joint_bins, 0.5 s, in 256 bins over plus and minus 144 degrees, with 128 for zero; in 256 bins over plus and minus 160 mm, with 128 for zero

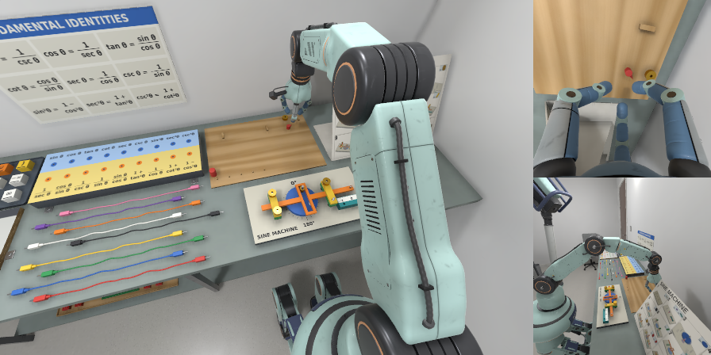R joints 5 40 63 1 60 16, 635 -53 100, 12 -1 -99, 93 -36 11, 34, tips 0 -25 147, 22 12 146, -21 13 147. Torso joints 199. Base. Camera 45 193 635, 53 -13 -84, -24 -97 0

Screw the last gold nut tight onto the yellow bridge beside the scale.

127 142 103 128 137 106 62 128 128 128 128 128 128 128 128 128 128 128 128 128
